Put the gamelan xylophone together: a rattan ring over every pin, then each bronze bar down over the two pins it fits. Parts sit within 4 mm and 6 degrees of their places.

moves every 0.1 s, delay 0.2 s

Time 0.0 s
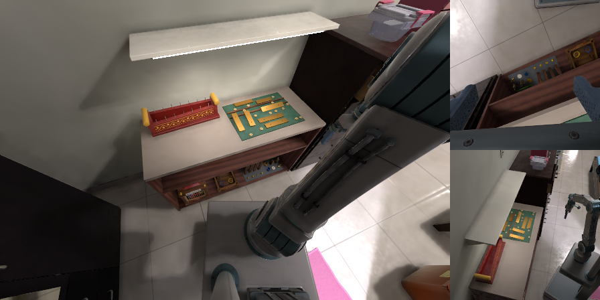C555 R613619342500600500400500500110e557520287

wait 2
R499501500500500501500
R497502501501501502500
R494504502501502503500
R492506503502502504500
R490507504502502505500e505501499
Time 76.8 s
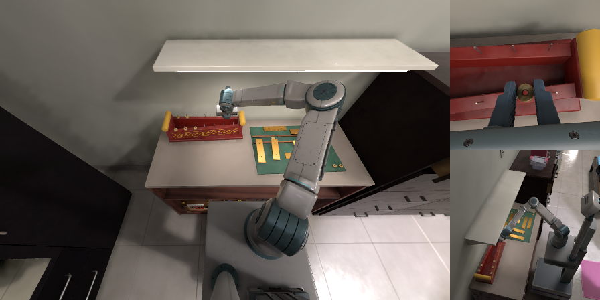C555 R499653416498587550600500505020e573573347

R445500515e451516517
R446500515e452518514
R447503514e451517510
R450506513e452518507
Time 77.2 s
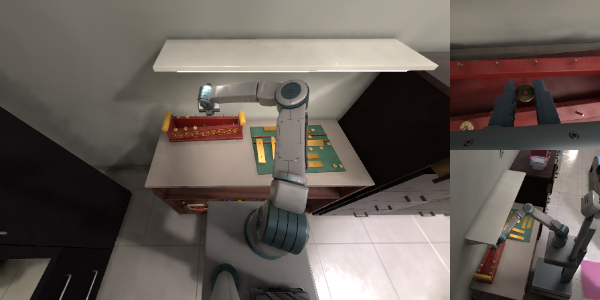C555 R476653423498587549600500505020e553578355

R464512509
R480515506
R493510503501500501500
hold
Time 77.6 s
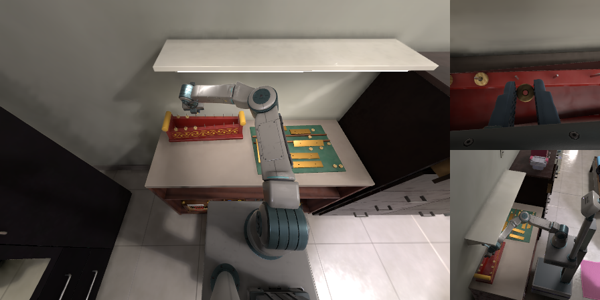C555 R456656427498587549600499505020e534586358

hold
hold
hold
hold
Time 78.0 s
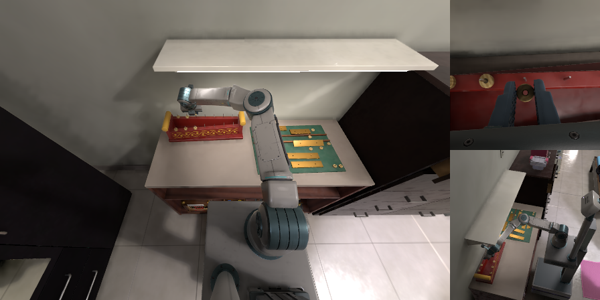C555 R454659428497587550600500505020e531588359

R499501506
R499504512
R499507512
R499508508
R500510504
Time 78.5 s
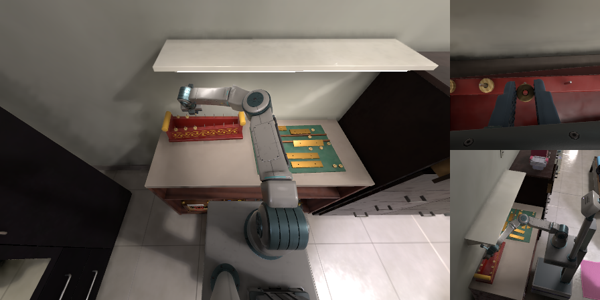C555 R453659431497587550600500505020e530589359

R500512502
R500512501
R500512500
R500512500
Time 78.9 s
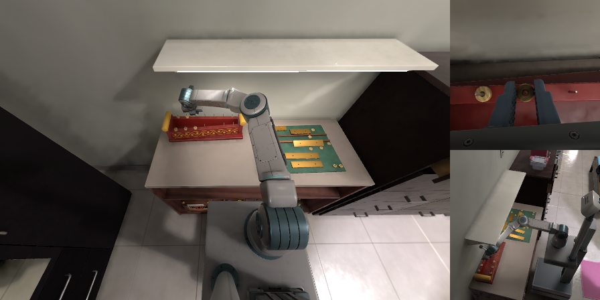C555 R453664433497587550600500505020e529592359

R500511499
R500507499
hold
hold
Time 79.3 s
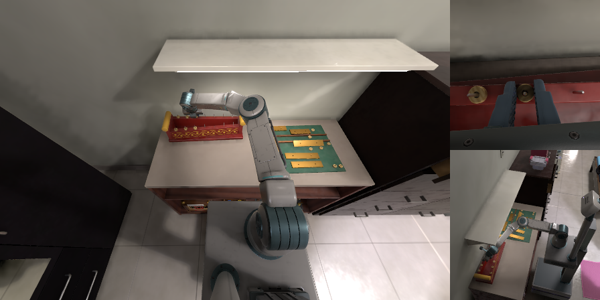C555 R453669433497587550600500505020e528595360

hold
R500499500500500500512
hold
hold
hold
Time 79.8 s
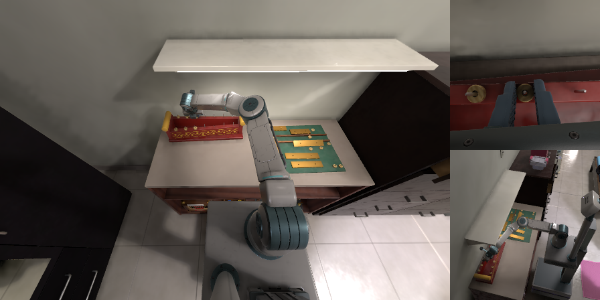C555 R453669433497587550600500505020e528595360

R500493500
R500482500
R506469499
R517462495e521477497
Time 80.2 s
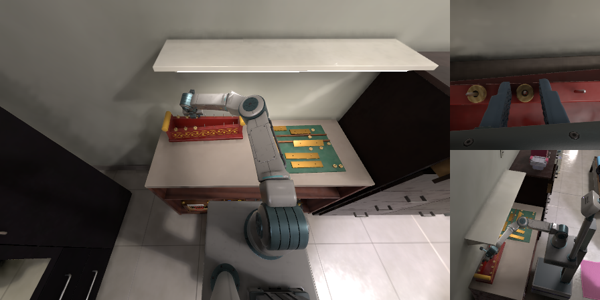C555 R453668433497587550600500505032e528595360

R532466492e535476496
R545481488
R553493486
R555498485
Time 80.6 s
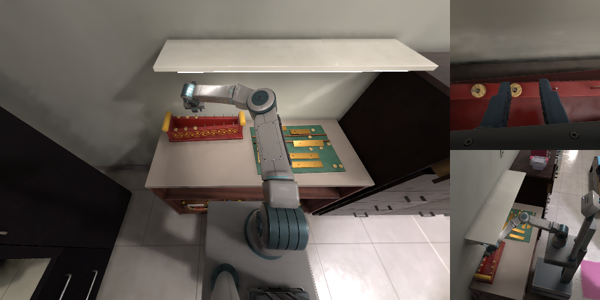C555 R458656432497586550600500505032e537586359

R555500485e551486486
R555501485e549489484
R555501485e547488481
R555500485e545488478
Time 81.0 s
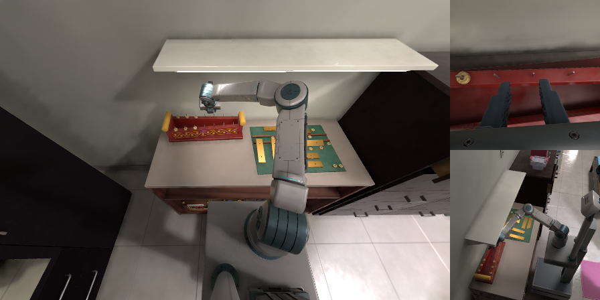C555 R483653425497586550600500505032e558578354

R555500484e544490476
R555500485e542491474
R555500485e540492472
R555501485e539493469
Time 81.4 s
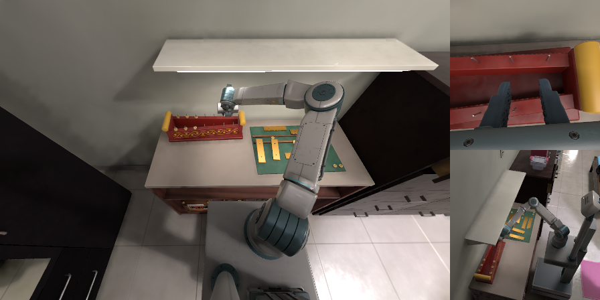C555 R506653419497586550600500505032e578573345

R555501485e536494468
R556501485499500499500e535495466
R555502485e533497465
R555504485e530499465
